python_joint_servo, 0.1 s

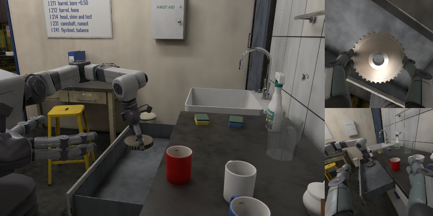R joints 29 39 -2 135 -82 55 -111, 447 -68 1108, 32 95 -7, 94 -32 -12, 126, tips 0 -75 146, 12 74 147, -12 74 147. L joints 29 94 -12 123 -97 84 -30, 464 401 880, 18 11 -98, 46 -89 -2, 104, tips 0 60 147, 12 -61 148, -12 -61 148. Torso joints 151. Camera 728 -474 1293, -18 94 -29, 98 19 1
right.servo_j([0.504, 0.680, -0.043, 2.348, -1.430, 0.966, -1.943])
right.gripper.move(0.126)
right.move_thumb(0.000, -0.075, 0.146)
right.move_index(0.012, 0.074, 0.147)
right.move_middle(-0.012, 0.074, 0.147)
left.servo_j([0.500, 1.639, -0.214, 2.139, -1.686, 1.467, -0.532])
left.gripper.move(0.104)
left.move_thumb(0.000, 0.060, 0.147)
left.move_index(0.012, -0.061, 0.148)
left.move_middle(-0.012, -0.061, 0.148)
torso.move(0.151)

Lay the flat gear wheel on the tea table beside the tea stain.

right.servo_j([0.500, 0.679, -0.042, 2.349, -1.429, 0.967, -1.946])
left.servo_j([0.648, 1.412, -0.203, 1.992, -1.807, 1.687, -0.713])
left.gripper.move(0.089)
left.move_thumb(0.000, 0.025, 0.146)
left.move_index(0.012, -0.034, 0.150)
left.move_middle(-0.012, -0.032, 0.149)
